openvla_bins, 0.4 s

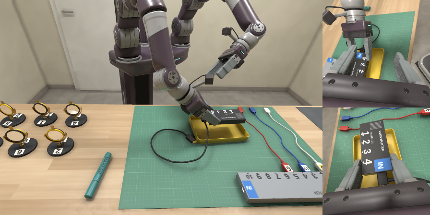R 179 27 613, 73 50 46, 11 58 -81, 60. L 201 -122 645, -69 72 -4, -18 -12 98, 80. Camera 1305, 3 -81 -58

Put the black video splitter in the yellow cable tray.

122 151 153 126 127 126 135 128 128 128 128 128 128 216
